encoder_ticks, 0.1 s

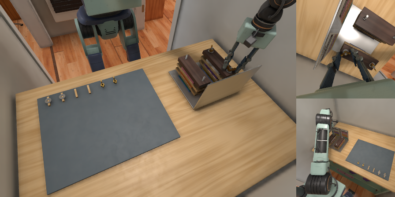R joints -27 62 15 53 -15 67 87, 587 364 134, 0 0 -100, -73 -68 0, 39. Torso joints 411. Base. Camera 862 -169 605, -47 26 -84, 41 91 5
1746,2757,2222,2649,1877,2806,3039,39,411,0,0,2048

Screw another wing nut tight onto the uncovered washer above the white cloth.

1748,2759,2222,2644,1878,2809,3035,54,411,0,0,2048
